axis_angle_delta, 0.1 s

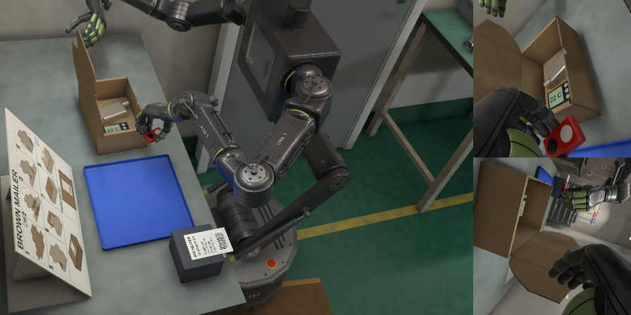R 550 -365 986, 79 44 -42, -49 87 0, 69, tips 15 5 124, 21 89 126, 4 88 125, -12 89 122, -28 91 109. L 406 22 923, 24 9 -97, -37 93 0, 30, tips 16 -28 124, 21 -72 125, 4 -72 125, -12 -66 122, -28 -68 109. Base. Camera 776 1087 2112, -36 -58 -73, -92 34 19

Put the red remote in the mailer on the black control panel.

right position: 0.1 0.0 0.0; rotation: 0.93 -0.36 0.02 0.2; gripper: 6.9; thumb: 0.0 0.0 0.0; index: 0.0 0.0 0.0; middle: 0.0 0.0 0.0; ring: 0.0 0.0 0.0; little: 0.0 -0.1 0.0
left position: 2.8 -3.0 0.7; rotation: 0.01 0.00 -1.00 8.9; gripper: 1.5; thumb: 0.1 -1.2 -0.3; index: 0.0 0.7 -0.1; middle: 0.0 0.6 -0.1; ring: 0.0 0.0 0.0; little: 0.0 0.0 0.0
base: 0.0 0.0 0.0
